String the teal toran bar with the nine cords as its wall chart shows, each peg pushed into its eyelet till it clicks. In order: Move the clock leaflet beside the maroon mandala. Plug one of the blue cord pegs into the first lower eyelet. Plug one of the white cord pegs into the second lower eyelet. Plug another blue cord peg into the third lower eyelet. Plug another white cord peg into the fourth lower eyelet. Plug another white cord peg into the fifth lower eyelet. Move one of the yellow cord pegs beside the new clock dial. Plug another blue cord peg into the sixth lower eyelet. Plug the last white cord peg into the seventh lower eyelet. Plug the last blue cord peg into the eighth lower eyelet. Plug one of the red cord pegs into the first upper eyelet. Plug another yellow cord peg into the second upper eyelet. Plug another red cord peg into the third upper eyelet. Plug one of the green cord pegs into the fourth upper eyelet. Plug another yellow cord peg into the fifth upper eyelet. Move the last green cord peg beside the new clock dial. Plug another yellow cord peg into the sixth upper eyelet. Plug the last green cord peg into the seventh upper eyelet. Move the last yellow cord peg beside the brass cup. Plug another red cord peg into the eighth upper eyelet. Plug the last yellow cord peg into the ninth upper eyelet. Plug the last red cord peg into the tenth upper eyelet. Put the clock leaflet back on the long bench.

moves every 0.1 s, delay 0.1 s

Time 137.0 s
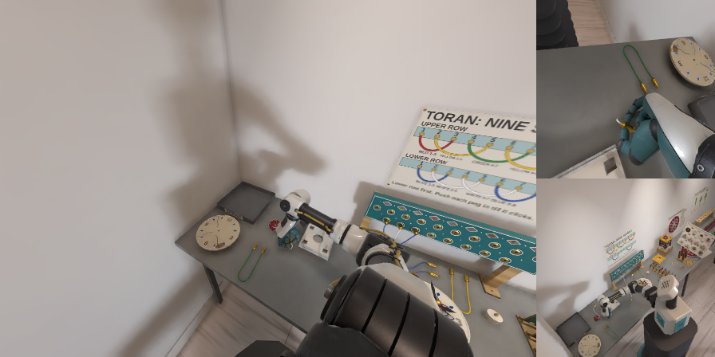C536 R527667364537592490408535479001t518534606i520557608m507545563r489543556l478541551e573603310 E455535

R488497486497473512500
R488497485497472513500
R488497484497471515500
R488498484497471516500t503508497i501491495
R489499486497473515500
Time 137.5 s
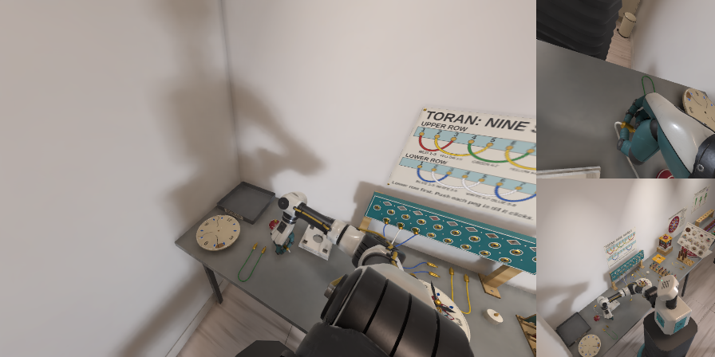C536 R521667358518598499423513438001t518534606i520557608m507545563r489543556l478541551e571604310 E455535

R491503488498478513500
R494510492498485509500
R496518494499491506500
R498524496
R499520497
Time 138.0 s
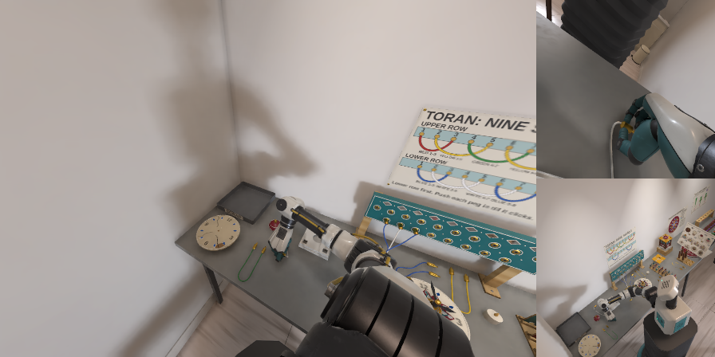C536 R517672354501600499442500418002t519534606i520556608m507545563r489543556l478541551e566609310 E455535

R499511498
hold
hold
R500498500
hold
Rt500506497i500493496
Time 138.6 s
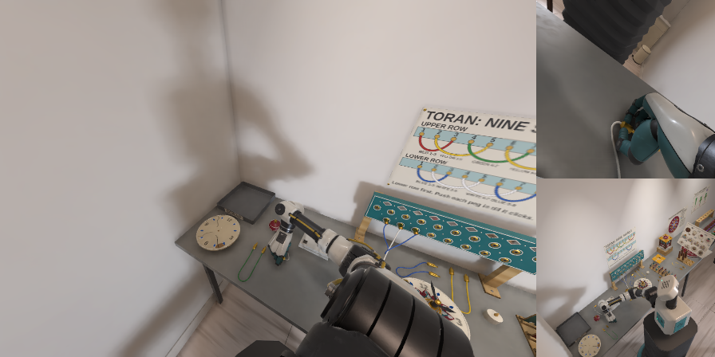C536 R517677354501600499442500418002t519534606i520556608m507545563r489543556l478541551e563612308 E455535

Rt500502499i500498499
Rt500499500i500501500
Rt500496501i500503500
Rt500494501i500504499
Rt499493500i499509499m500499505r500498504l501499504
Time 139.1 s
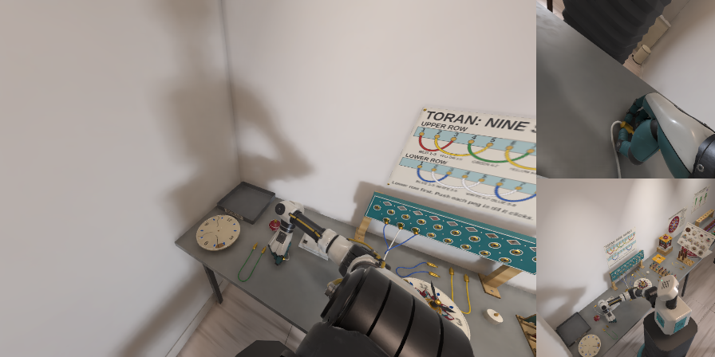C536 R517677354501600499442500418006t519531607i519559608m507545563r489543556l478541551e563612308 E455535

Rt499497499i499507500m500499506r500499503l500499503
Rt499500499m500500506r500498507l501498506
R499497499i499500501m500500506r500500504l500500503
R500486500t499501500m500499505r500500504l500500503
R500475500500501499500r500500502l500500502
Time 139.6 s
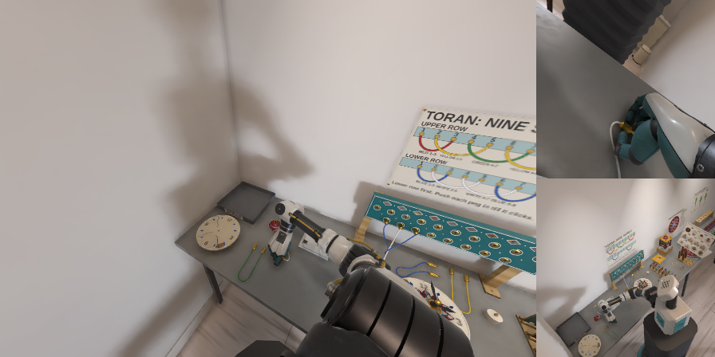C536 R517676354501600499442500418012t518527606i518566608m507544571r490541562l478540557e563612308 E455535

R499473500501505497500m499500502r500500502
R497479499501510494500
R494489499502519490500r500499501l501500501
R492495499503527487500r500499501
R490500499504533486500
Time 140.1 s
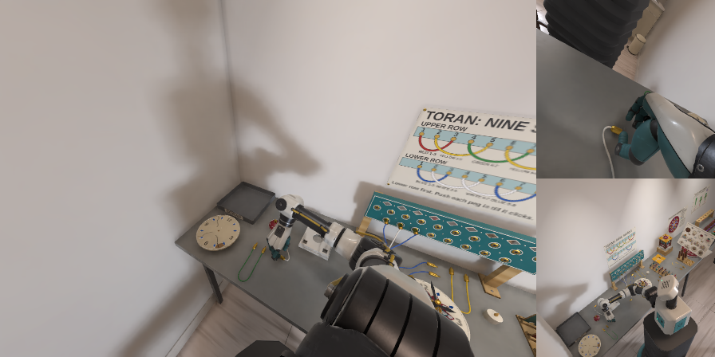C536 R516668354511599500430508429012t517528606i517566608m506544574r490541565l478540559e569607310 E455535

R490501499504536487500r500499501
R491501499505537488500
R492501500505537489500
R493500500505535491500
R494500499505534493500
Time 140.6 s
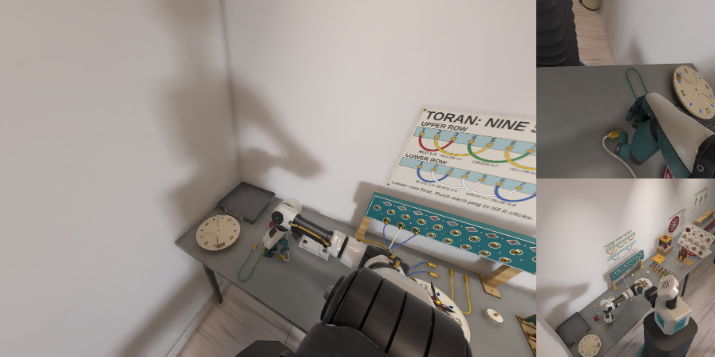C536 R513668354530595494406528480012t517528606i517566608m506544574r490540566l479540559e572608305 E455535

R495499499506533495500
R496500499506532496500
R497499499505531498500
R498499498505531499500
R499499498505530500500
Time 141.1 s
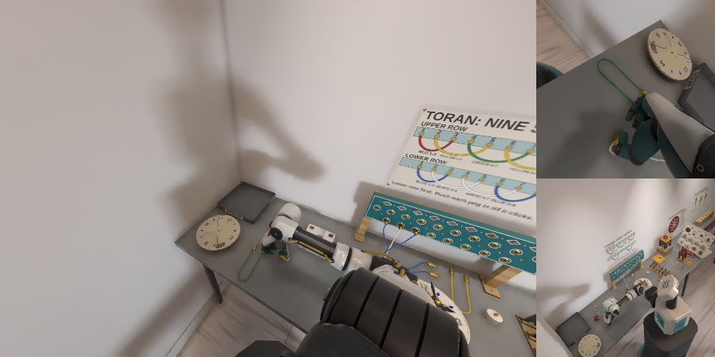C536 R511669354531594485412534533012t517528606i517566608m506544574r490540566l479540559e574611299 E455535

R499499498506530501500
R500498499506530502500
R501498498506531503500
R502498498506533504500
R502498497507534506500
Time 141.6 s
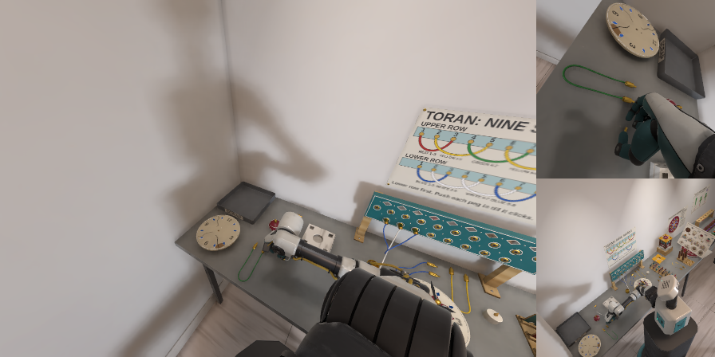C536 R511668353519596481439527574012t517528606i517566608m506544574r490540566l479540559e577613293 E455535

R503498497507535508500
R505498496508536509500
R506497496508537511500
R507497495509538512500
R508496495509538514500
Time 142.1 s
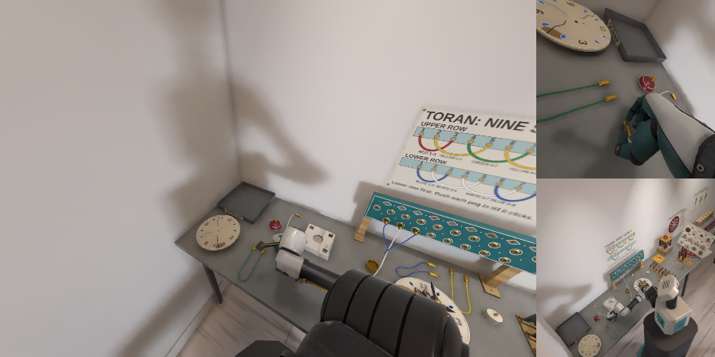C535 R513668352495599489488511599012t517528606i517566608m506544574r490540566l479540559e579616282 E455535

R508496494510538515500
R508496494510537516500
R508497494509534516500
R507497495508528514500
R505498496506520510500
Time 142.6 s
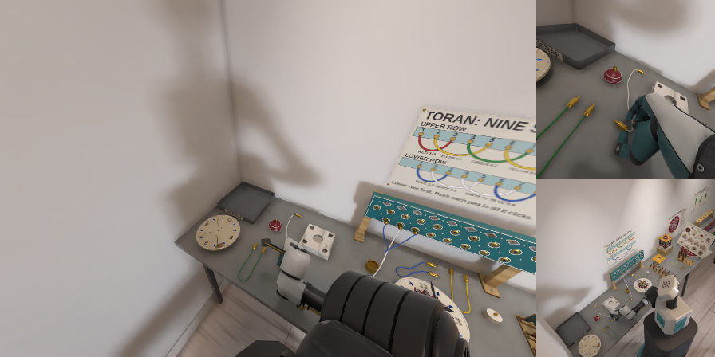C535 R516666351471594515545500589012t517528606i517566608m506544574r490540566l479540559e578620266 E455535

R502499498504511506500
hold
hold
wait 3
R498499501
hold
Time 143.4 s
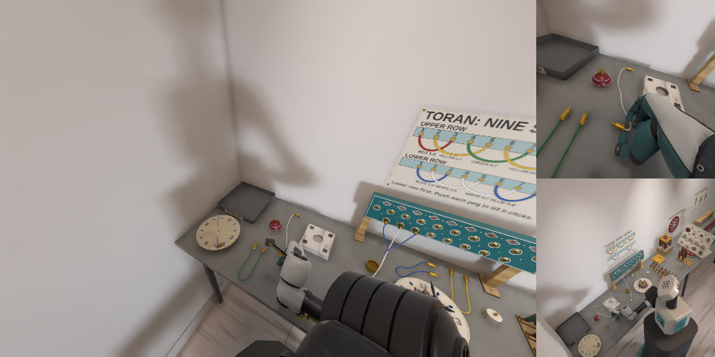C535 R517666350466591523557500582012t517528606i517566608m506544574r490540566l479540559e576622261 E455535

hold
R498499500
hold
hold
R500506503500501500500
R501513506499502499500
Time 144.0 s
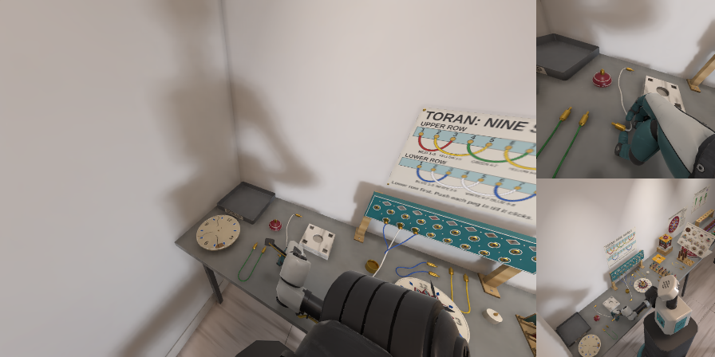C535 R517666351466591523557500582012t517528606i517566608m506544574r490540566l479540559e576622261 E455535

R501517508499502499500
R500515507500502500500
R499513505
R498511503500501500500
R498510502
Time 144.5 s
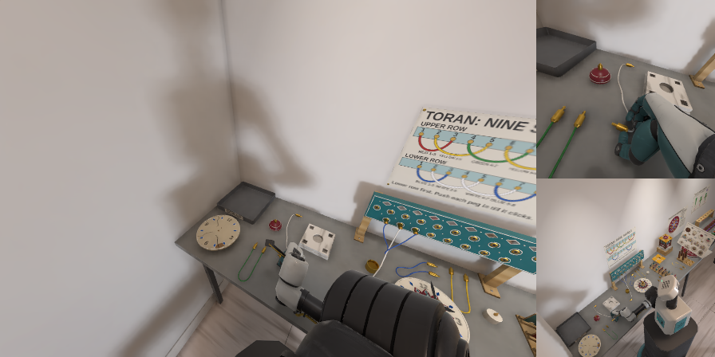C535 R518673353467591524559500581012t517528606i517566608m506544574r490540566l479540559e573624262 E455535

R498508502
R498506501
R498504500
R498502500
hold
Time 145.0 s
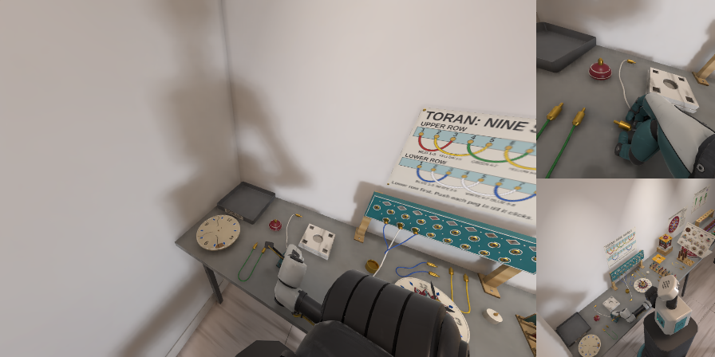C535 R517677354467592524559500580012t517528606i517566608m506544574r490540566l479540559e570626261 E455535

hold
Rt500505500i501495500
hold
Ri500495500
Ri500495500
Ri500495500
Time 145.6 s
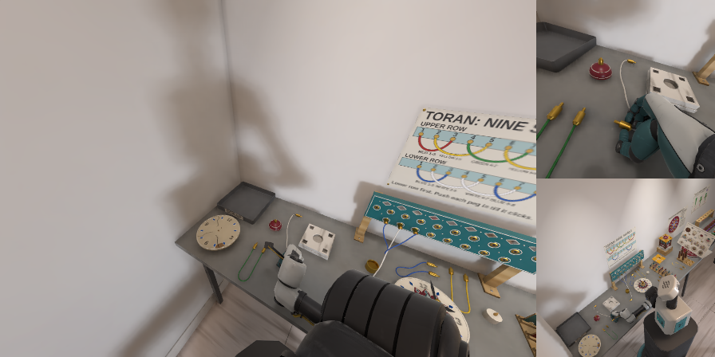C535 R517677354467591524559500580005t518532606i518561608m506544574r490540566l479540559e570626261 E455535

Rt500498500i501495500
Ri500499500
Rt501504498i501496497m500500499r500500499
Rt501508497i501493496m501500497r500500497l500500497
Rt501510496i502491495
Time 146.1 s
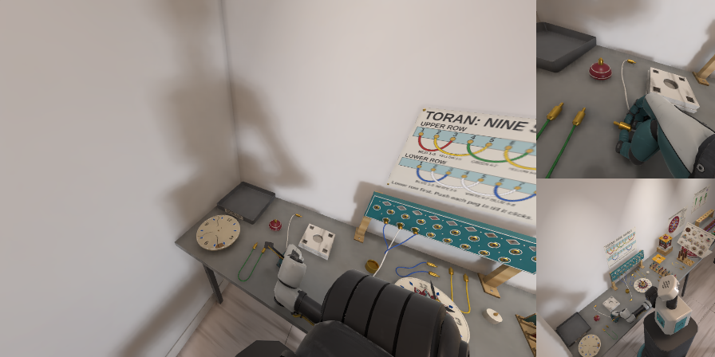C535 R517677354467591524559500580004t518532606i519558608m506544574r490540566l479540559e570626261 E455535

R499496499t500506498i501494498m500500497r500500497l501500497
R500490499t500503499i500496499m500500497r500500497l501501498
R502484500501501499500m500500497l501501498
R503480502t500504499m500500497r500500497l500500498
R502477506503502499500t500504498m500500497r500501497l500500498
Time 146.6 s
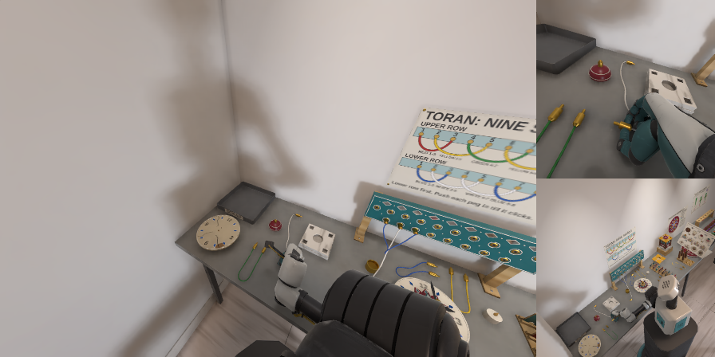C535 R518675354468592524560500580001t518534606i518557608m506544569r490540561l479540555e571625262 E455535

R502476511505503499500
R502471515507504498500m500500497r500501498l500501498
R502465517508504498500
R503458518509505498500
R504455520510506498500m500501499r500501499
